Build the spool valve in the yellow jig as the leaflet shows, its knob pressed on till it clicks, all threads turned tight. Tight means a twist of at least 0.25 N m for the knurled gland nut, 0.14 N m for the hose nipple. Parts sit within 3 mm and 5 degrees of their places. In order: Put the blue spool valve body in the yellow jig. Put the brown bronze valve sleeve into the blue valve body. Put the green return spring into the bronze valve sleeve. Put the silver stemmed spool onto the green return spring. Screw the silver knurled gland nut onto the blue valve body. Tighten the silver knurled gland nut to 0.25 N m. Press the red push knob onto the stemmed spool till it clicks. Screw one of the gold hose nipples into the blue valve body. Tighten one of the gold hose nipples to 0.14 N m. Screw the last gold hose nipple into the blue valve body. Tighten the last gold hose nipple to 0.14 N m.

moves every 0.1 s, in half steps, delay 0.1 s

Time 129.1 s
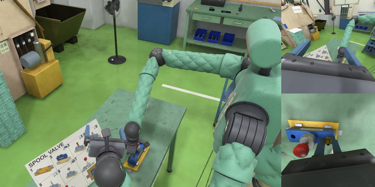C537 R489778462500600500477500403023e530671569 L467654397480519596595527515110e542745307

R503500501500606500500
R503500501500604500500e507534501
R503500501500606500500
R504500503500606500500
R504500503499606498500
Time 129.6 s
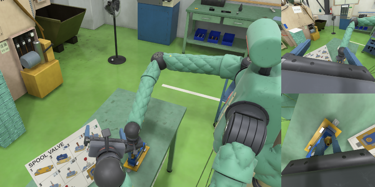C537 R489778461499600500403500475023e533681572 L467654397480519596595527515110e542745307

R504498503499604498500
R504498503500604500500e508536498
R504498503500606500500
R504496503500606500500
R504496503500604500500
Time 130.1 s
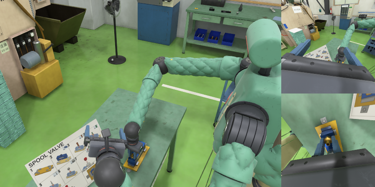C537 R489778461500600500419500558023e536689574 L467654397480519596595527515110e542745307

R504496503500604500500
R504496503500604500500
R505496502500608500500e513542494
R504496503499606498500
R504496503499602498500
